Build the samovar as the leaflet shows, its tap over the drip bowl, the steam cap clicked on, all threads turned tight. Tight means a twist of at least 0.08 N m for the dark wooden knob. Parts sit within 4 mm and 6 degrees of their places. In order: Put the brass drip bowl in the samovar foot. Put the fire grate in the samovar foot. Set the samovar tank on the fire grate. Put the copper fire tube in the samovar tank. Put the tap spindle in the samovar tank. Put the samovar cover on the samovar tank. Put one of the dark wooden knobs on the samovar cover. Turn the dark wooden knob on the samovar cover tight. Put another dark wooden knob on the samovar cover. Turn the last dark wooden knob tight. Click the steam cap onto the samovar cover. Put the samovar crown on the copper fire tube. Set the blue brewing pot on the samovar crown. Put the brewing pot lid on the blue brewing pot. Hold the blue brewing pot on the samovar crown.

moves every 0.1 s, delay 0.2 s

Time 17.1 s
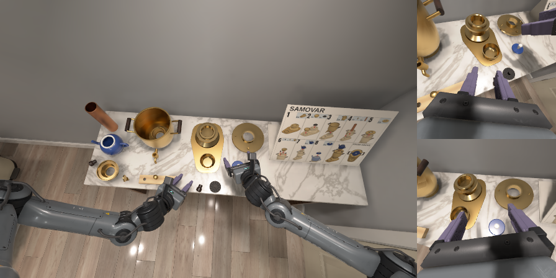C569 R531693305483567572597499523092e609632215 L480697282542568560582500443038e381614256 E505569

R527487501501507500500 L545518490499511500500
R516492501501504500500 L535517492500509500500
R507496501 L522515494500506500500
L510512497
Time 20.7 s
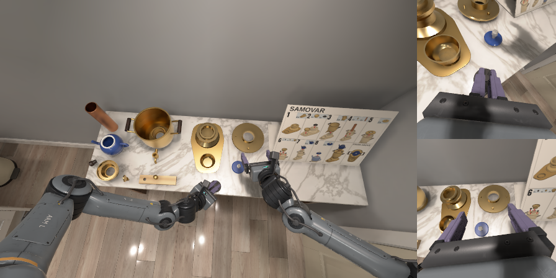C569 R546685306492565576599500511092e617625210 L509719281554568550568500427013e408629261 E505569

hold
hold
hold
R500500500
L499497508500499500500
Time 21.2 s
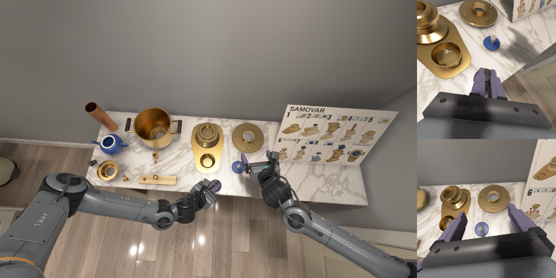C569 R546685306492565576599500511092e617625210 L509713281554568550568500427013e406627263 E505569

L497491521500497500500
L495486535500494500500
L493484544500492500500
L493483547500492500500
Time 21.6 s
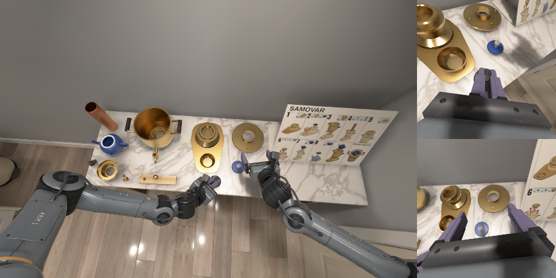C569 R546685306492565576599500511092e617625210 L508711287552568551571500429013e405625264 E505569

L493483548500492501500
L492485548500492501500
L492488547500492500500
L493491540500493500500
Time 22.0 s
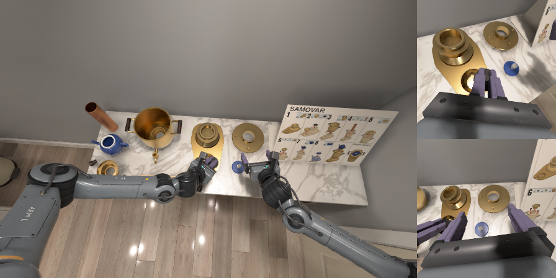C569 R546685306492565576599500511092e617625210 L505704308545568558579500438013e404621268 E505569

L494494533500494500500
L494497532500495500500
L494497537500494500500
L494496538500494500500
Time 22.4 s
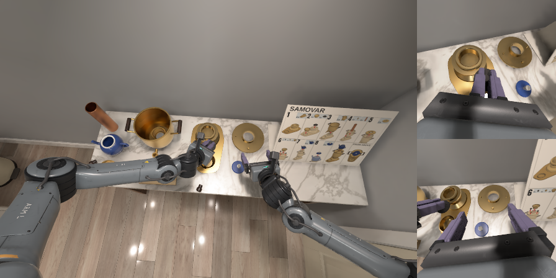C569 R546685306492565576599500511092e617625210 L503701323539568561584500446013e405618270 E505569

L495496533500495500500
L496501525501496500500
L498508516501497500500
L500510508500498500500
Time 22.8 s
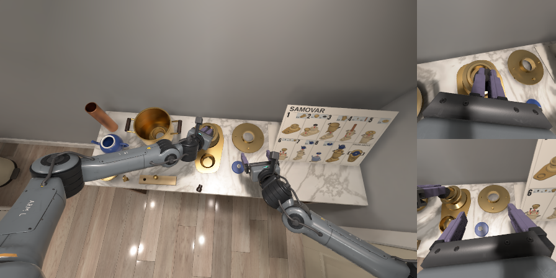C569 R546685306492565576599500511092e617625210 L500699339534569564588500453013e408618273 E505569

L500507503
L499504501
L499502500
L500501500
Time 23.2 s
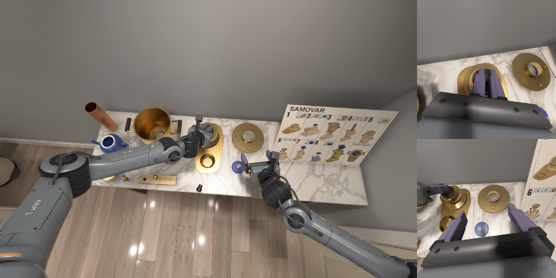C569 R546685306492565576599500511092e617625210 L500703344532568566590500456013e412619273 E505569

hold
hold
hold
L500502500
L500504501
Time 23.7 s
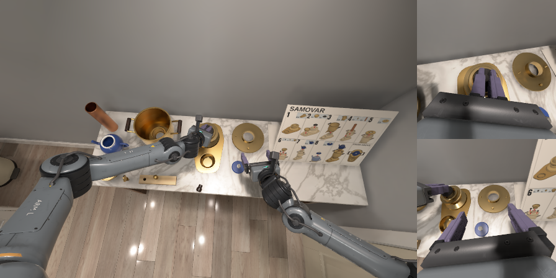C569 R546685306492565576599500511092e617625210 L500703344532568566590500456013e413619273 E505569

L500508500
L500511500
L500512499
L500511499
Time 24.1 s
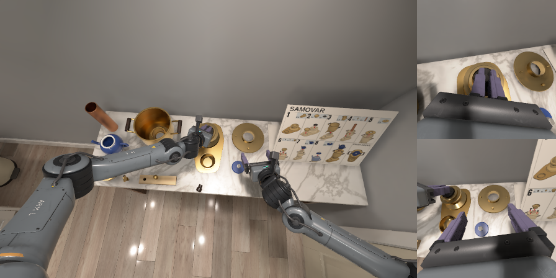C569 R546685306492565576599500511092e617625210 L500706344532568566590500456013e414620273 E505569

L500509500
L500507500
L500504500
hold
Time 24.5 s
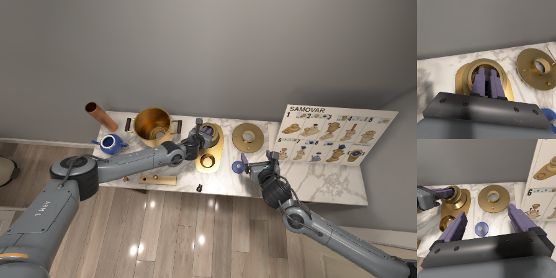C569 R546685306492565576599500511092e617625210 L500710344532568566590500456013e416622272 E505569

hold
L500501500500500500512
hold
hold
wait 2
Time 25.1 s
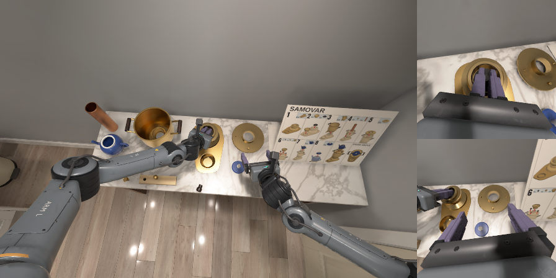C569 R546685306492565576599500511092e617625210 L500711344532568566590500456013e417622272 E505569

hold
R492500503500501501460 L498492497
R478499508499501504460 L495479491
R464499512498502507460 L488467490500499500517
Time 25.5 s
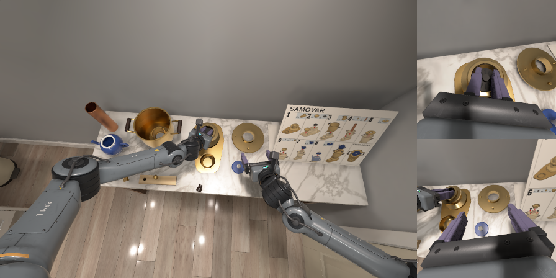C569 R546685306492565576599500511092e617625210 L500712344532568566590500456025e417622272 E505569

R456499516498503509500 L482462493500498500500e467481502
R452498517498503510460 L475461499499497499500
R451498518498502510470 L466463508499495498500
R451498518499502510500 L459466512499494497500
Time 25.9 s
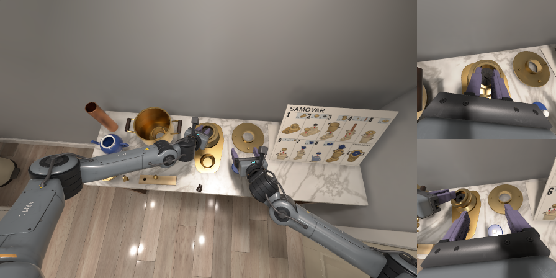C569 R532685311488565575599509508072e608632215 L495699340531568566590500457025e406617273 E505569

R452498517499503510500 L456469512498494497500
R451498516498503510500 L453474509498493498500
R451498517498502510500e457511513 L450479505499493498500
R452498517498502510500e456509512 L448485501499493497500
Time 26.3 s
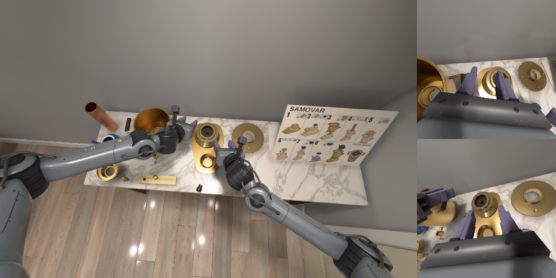C569 R511684319481564574597525504052e592640223 L479684344528568567594496465042e390608270 E505569

R452498516498503510500e457506513 L446492496499493497500
R453497517498503509500e458503514 L449497493499494497500
R454497517498502509500e458500513 L456500492499495498500
R462500513499502508500 L461501493499495498500
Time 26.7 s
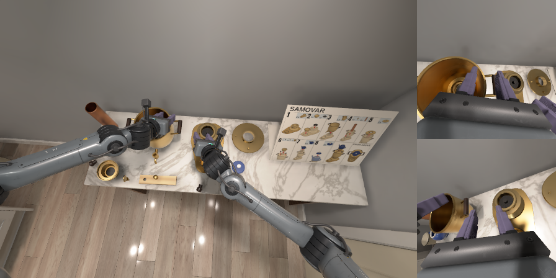C569 R490684327474563573592539499042e573644229 L456677345524569569597491476042e375600261 E505569

R476505508499501505500 L463503492499495498500
R488508504499500502500 L459505490499495498500
R496507502500500501500 L453505489499495498500
R499504500 L451505490499494498500
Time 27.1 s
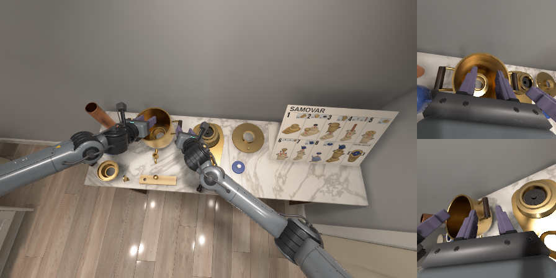C569 R474683332470562573587549496042e558643233 L439677342521569570598488482042e366594252 E505569

R500502499 L454506490499494498500
R500501500 L464509494499496498500
L477513498499497499500
L488513500
